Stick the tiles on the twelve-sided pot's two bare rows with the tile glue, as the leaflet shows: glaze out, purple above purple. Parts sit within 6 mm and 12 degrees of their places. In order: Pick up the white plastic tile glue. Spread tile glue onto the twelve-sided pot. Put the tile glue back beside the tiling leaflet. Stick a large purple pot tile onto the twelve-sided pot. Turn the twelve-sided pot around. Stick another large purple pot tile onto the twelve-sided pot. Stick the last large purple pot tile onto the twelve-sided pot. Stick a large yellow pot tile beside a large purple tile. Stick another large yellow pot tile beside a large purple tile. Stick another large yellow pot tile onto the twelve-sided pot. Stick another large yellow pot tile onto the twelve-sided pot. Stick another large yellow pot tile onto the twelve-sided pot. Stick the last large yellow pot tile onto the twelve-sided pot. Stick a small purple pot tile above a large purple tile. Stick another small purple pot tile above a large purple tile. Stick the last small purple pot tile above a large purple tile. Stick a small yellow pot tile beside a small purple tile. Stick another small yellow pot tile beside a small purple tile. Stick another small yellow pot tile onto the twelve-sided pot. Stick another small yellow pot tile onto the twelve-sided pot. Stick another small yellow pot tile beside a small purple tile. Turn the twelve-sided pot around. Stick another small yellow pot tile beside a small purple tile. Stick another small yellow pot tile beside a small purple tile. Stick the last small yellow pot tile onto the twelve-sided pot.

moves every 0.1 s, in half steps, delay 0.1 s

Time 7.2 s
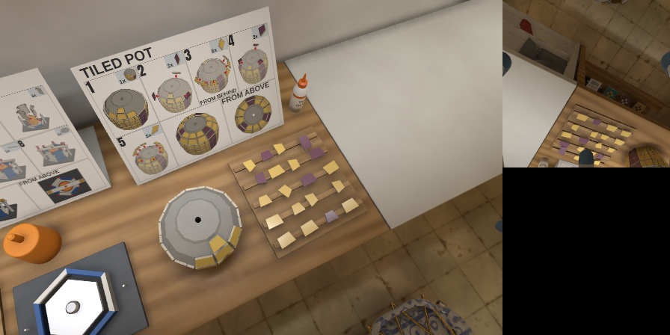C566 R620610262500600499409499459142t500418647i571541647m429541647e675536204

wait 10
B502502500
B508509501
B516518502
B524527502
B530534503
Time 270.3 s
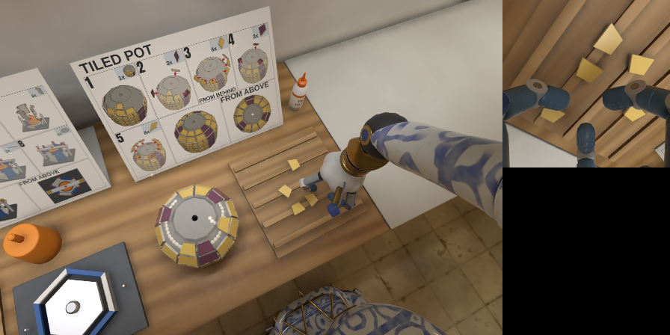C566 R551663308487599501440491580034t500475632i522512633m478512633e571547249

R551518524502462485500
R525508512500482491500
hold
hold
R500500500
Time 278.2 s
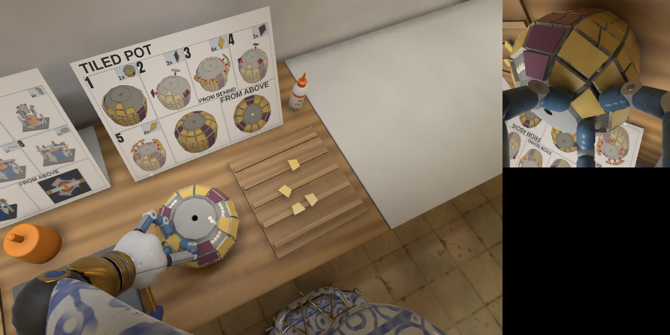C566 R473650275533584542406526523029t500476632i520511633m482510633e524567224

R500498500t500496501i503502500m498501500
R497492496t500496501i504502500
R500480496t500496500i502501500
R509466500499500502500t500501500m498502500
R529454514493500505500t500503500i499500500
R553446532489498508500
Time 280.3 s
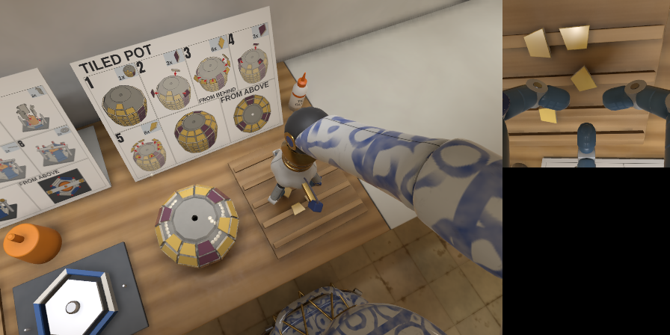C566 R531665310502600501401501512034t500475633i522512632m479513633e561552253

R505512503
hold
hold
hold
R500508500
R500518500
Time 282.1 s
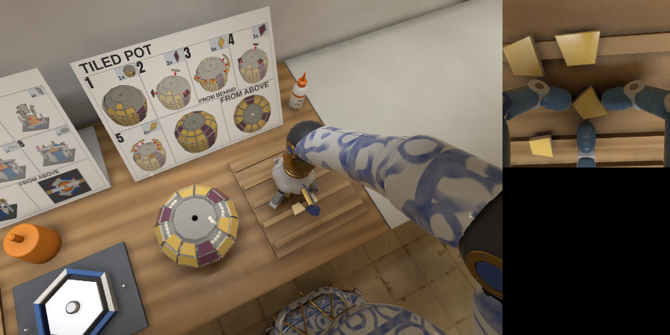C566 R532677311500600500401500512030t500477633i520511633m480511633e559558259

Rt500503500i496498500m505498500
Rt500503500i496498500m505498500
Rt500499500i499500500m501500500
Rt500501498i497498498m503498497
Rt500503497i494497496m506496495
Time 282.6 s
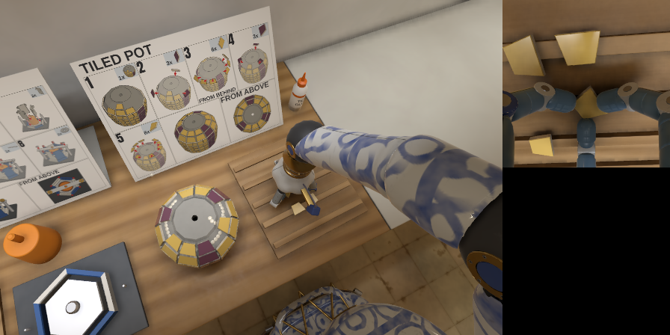C566 R532677311500600500401500512022t500481633i517510633m484510634e559558259

Rt500505497i493496495m508496495
Rt500505497
hold
hold
R500490500
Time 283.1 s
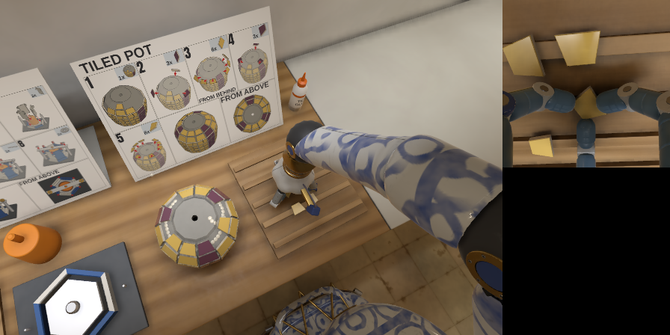C566 R532677311500600500401500512022t500480633i516509632m484509633e559558259

R499476497502496501500
R492454489504486505500
R485432478505474507500
R475414463510456510500
R467402449515440513500
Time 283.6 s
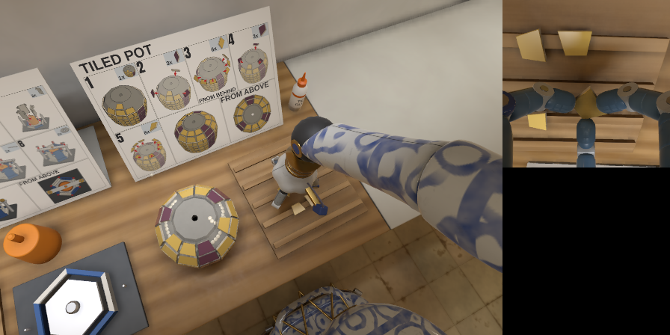C566 R530665308496600504400496498022t500480633i516509632m484509633e563552254

R460396441522432514500
R457398437525428512500
R451414431529428509500
R444434425530428508500
R436464418533430507500
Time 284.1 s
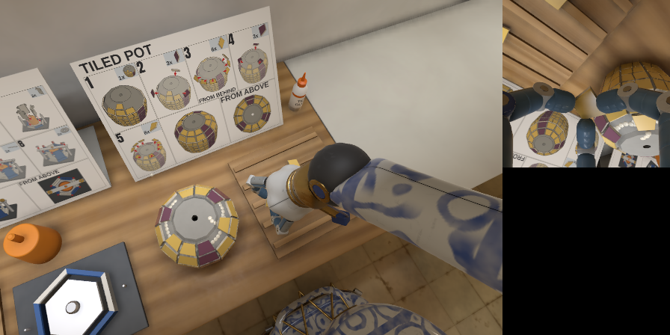C566 R517640291478596519423495437022t500480633i516509632m484509633e576539230

R432494416536432506500
R431520431537436503500
R430534454537442500500
R439536477528456500500
R455530491518472501500
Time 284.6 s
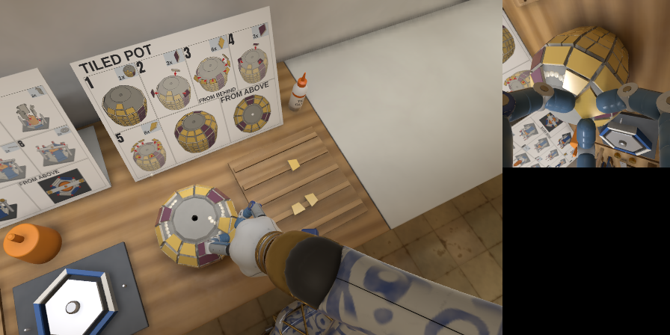C566 R499642275461586532471521407022t500480633i516509632m484509633e578537220

R476518498509486500500
hold
hold
hold
hold
R496506503501502503500
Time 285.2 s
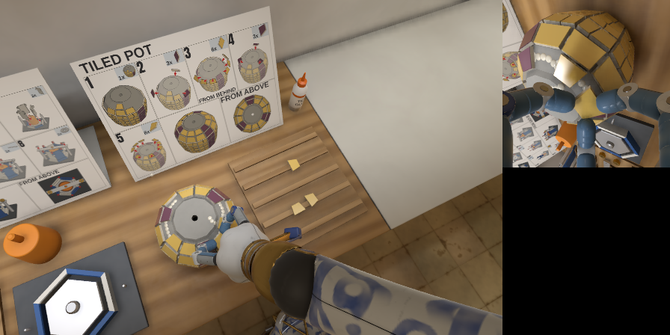C566 R495645274458585533479527406022t500480633i516509632m484509633e573538223

R493512505500502504500
R492516507500502504500
R491518508
R492514507
R494508506500502500500
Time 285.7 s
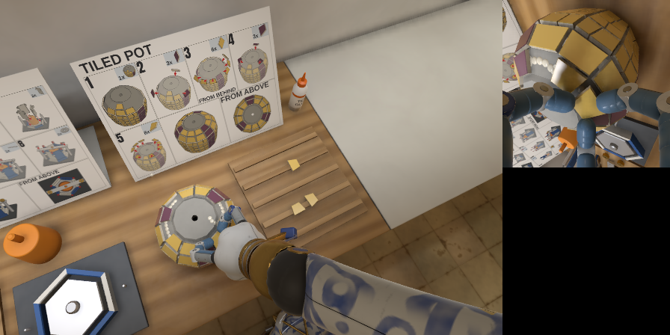C566 R493648275456583534477526406022t500480633i516509632m484509633e570539225

Ri495497497m506496496
R499502502i493496496
Rm507495496
hold
R500500500
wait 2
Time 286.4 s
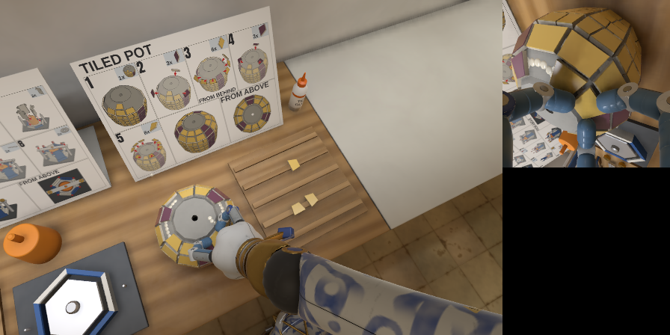C566 R492649276456583534477526406022t500480632i517509632m484510633e568539225

hold
Ri494496496m506496496
Rt500502499i497498499m502498499
R501502503t500499500i501500500m499500500
Ri501501500m499501500
Rt500498500i502501500m498501500
Rt500497500i503502500m498501500
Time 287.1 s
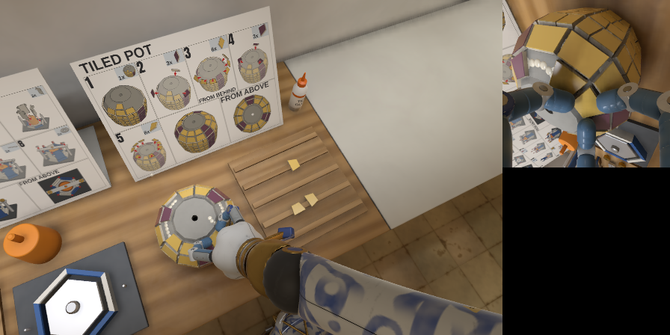C566 R492649276456583534477526406023t500480632i517509632m484510632e568539225

hold
Rm498501501
Rt500498501m498501501
Rm498501501
Ri501500501m498501501
Rm498501501
hold
Rt500497501i502501500m497501501
R501496498t500490501i507504500m491505500
R504490497t500485504i514508504m484509504
R505474498496500495500t500487506i513508507m487507507
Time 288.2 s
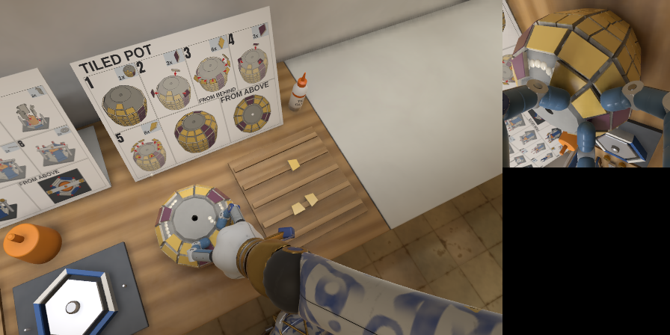C566 R493649276457583534476526406034t500474633i521512632m478513633e569539225

R504456500492500489500t500494505i508505506m493504506
R489448512482500474500t500499503
R468446524471498461500
R452466537465496455500t500501500
R448494544464496454500
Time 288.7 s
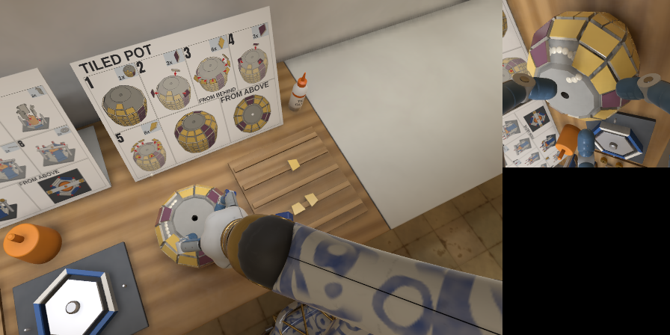C566 R491638278472593523481518404060t500462639i533519639m466519640e571540231

R457518536470498463500
R470526525481500473500t500499500
R487518511490500485500
hold
hold
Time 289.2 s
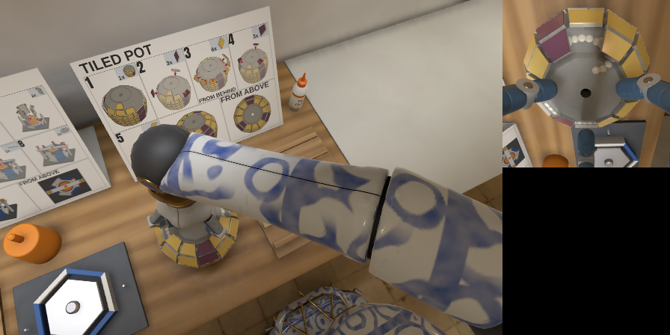C566 R482640285499600501485501401060t500463639i533519639m467519640e552555251

hold
hold
Rt500492503i506504503m494503503
R500500500t500470505i525514506m475514505
Rt500446498i542524501m458524500
Rt500443488i551529490m450529490
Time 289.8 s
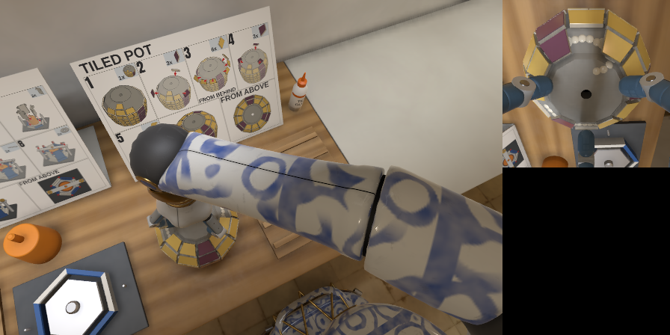C566 R482641285500600500485500401067t500458641i536521641m464521641e552555251

Rt500459484i541524483m459524483
Rt500480489
Rt500487492
Rt500491493i504502497
Rt500497496
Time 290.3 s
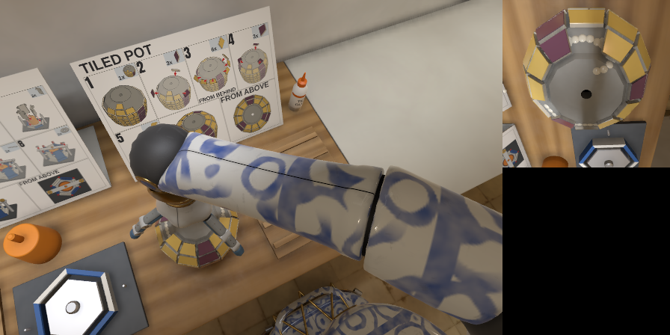C566 R482641285500600500485500401142t500393631i593554630m407554631e552555251

hold
Rt500502500i498499501m502499501
R500508500t500505504i495497503m504498502
R498518499t500505504i495497503m503498502
R498538499t500503502i498499502m503498502
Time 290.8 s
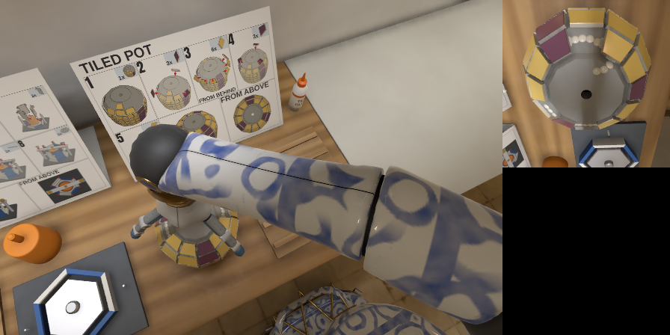C566 R482641285500600500485500401142t500393628i592553631m409552632e552556251

R498554499t500501501i499500500m499500500
R497562501t500501502i500501500
R498562499502498501500t500501501i499500500
R500550500t500501501
R500534500
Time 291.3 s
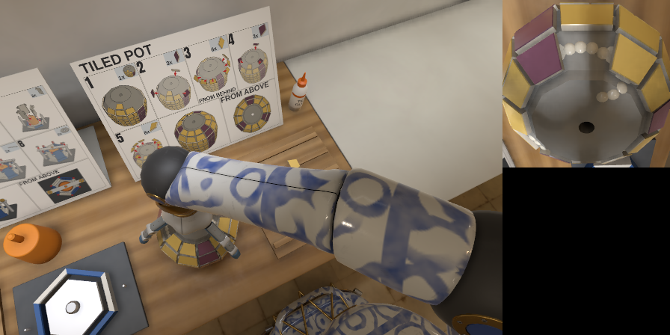C566 R482654285500600500485500401142t500396632i589552633m410551633e549560254

R500518500
hold
hold
hold
Rt500505504i496497503m503498502
Ri495497504m504498502
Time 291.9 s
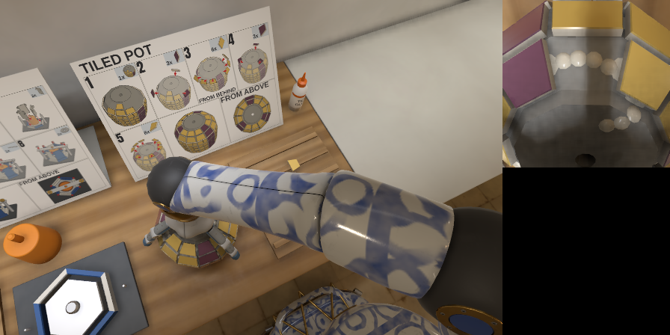C566 R481660285500600501486501401142t500397632i588552633m410551633e548561255

Rt500505504
Rt500505504i495497504m504498503
Ri496497504m505498504
Rt500505504i496497504
Rt500505503i496498503m505498503
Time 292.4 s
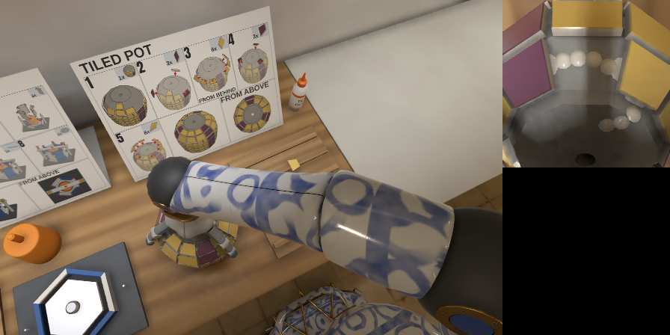C566 R481660285500600501486501401142t500403637i583548638m415549636e548561255

Rt500505504i499500500m504497504
Rt500500499i500500499m504497503
Rt500506502i490494506m507495504
Rt500515506i476486511m519489508
Rt500525509i463479512m531482510
Rt500525509i464479511m532482510
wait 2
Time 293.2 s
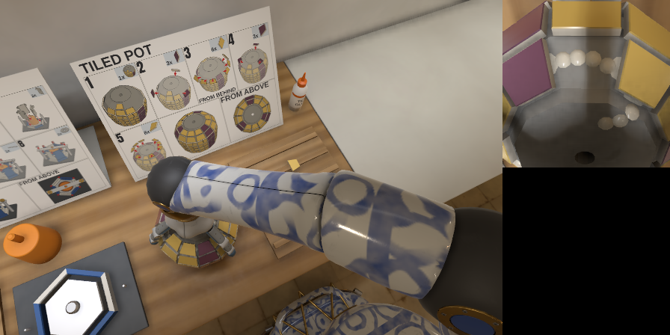C566 R482660285500600501486501401142t500409641i579546641m421545641e548561255

R500498500500508500500
R500496500498516499500i465479510
R500496500499526502500
R502496501499538502500
R503496499500552500500t500525508i463482510m528482509
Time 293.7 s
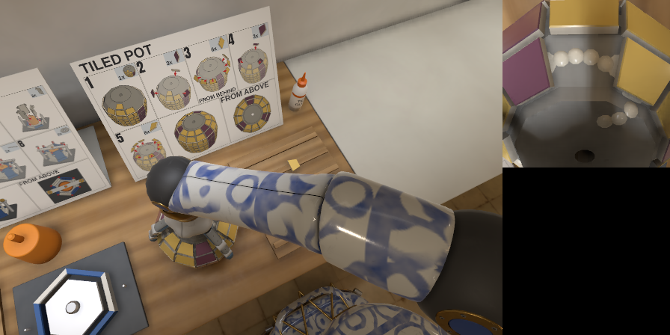C566 R481660285500600501474500403142t500409641i580544641m423546641e548561254

R501496498500562500500
R501496498499568502500
R500494500499570502500
R501494498499572502500
R501494498501572503500i463482510m527481509
